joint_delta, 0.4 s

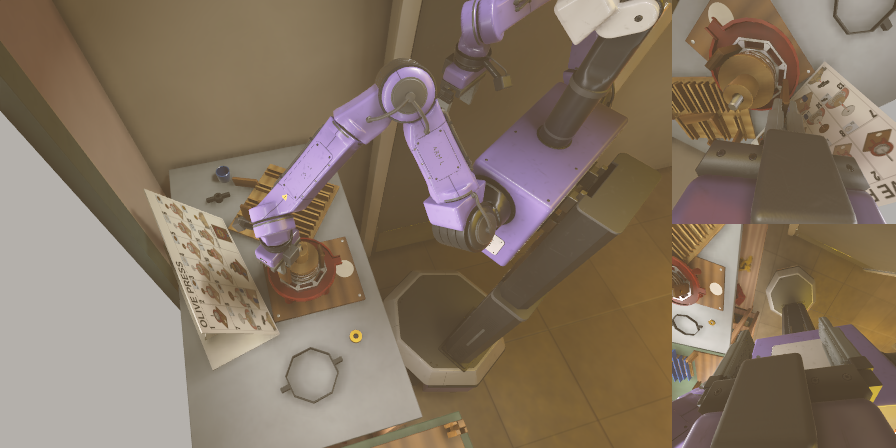R joints 156 14 78 107 4 -100 111, 259 40 432, 0 0 -100, 0 -100 0, 94. L joints 143 -2 -53 118 57 -56 128, 336 511 199, 0 0 -100, -19 98 0, 8. Torso joints 799. Base. Camera -37 732 1085, 35 -38 -86, -71 -70 2

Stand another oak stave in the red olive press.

R500501500501500501500500 L495501504525514527510492 B500500500
